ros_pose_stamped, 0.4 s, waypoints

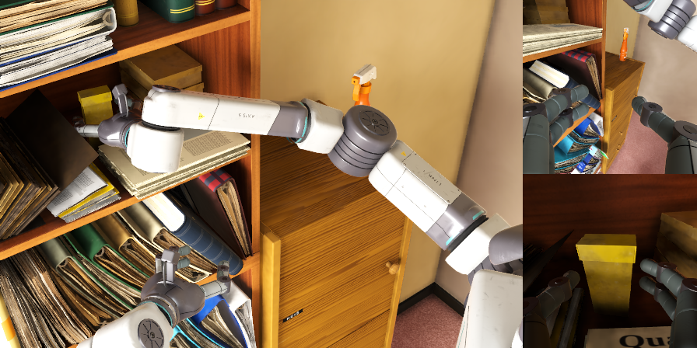R 782 -313 1559, 77 -60 -23, -61 -79 0, 70, tips 0 -44 146, 12 43 147, -12 43 147. L 498 -81 1471, -4 -96 -26, -100 5 0, 49, tips 0 34 146, 12 -32 147, -12 -32 147. Camera 174 678 2281, 23 -76 -61, -96 -29 0
right_pose: {position: {x: 0.7824, y: -0.3131, z: 1.5585}, orientation: {x: 0.743, y: -0.254, z: 0.586, w: 0.201}}
right_gripper: {position: 0.0701}
right_thumb: {thumb_x: 0.0000, thumb_y: -0.0443, thumb_z: 0.1456}
right_index: {index_x: 0.0115, index_y: 0.0429, index_z: 0.1468}
right_middle: {middle_x: -0.0115, middle_y: 0.0429, middle_z: 0.1468}
left_pose: {position: {x: 0.4979, y: -0.0808, z: 1.4714}, orientation: {x: 0.548, y: -0.574, z: 0.420, w: 0.440}}
left_gripper: {position: 0.0495}
left_thumb: {thumb_x: 0.0000, thumb_y: 0.0342, thumb_z: 0.1457}
left_index: {index_x: 0.0115, index_y: -0.0324, index_z: 0.1467}
left_middle: {middle_x: -0.0115, middle_y: -0.0324, middle_z: 0.1467}

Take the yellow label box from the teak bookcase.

right_pose: {position: {x: 0.7883, y: -0.3176, z: 1.5593}, orientation: {x: 0.741, y: -0.255, z: 0.587, w: 0.202}}
right_gripper: {position: 0.0563}
right_thumb: {thumb_x: 0.0000, thumb_y: -0.0373, thumb_z: 0.1456}
right_index: {index_x: 0.0115, index_y: 0.0350, index_z: 0.1469}
right_middle: {middle_x: -0.0115, middle_y: 0.0350, middle_z: 0.1469}
left_pose: {position: {x: 0.4957, y: -0.0795, z: 1.4724}, orientation: {x: 0.548, y: -0.574, z: 0.420, w: 0.440}}
left_gripper: {position: 0.0500}
left_thumb: {thumb_x: 0.0000, thumb_y: 0.0346, thumb_z: 0.1459}
left_index: {index_x: 0.0115, index_y: -0.0327, index_z: 0.1468}
left_middle: {middle_x: -0.0115, middle_y: -0.0327, middle_z: 0.1468}
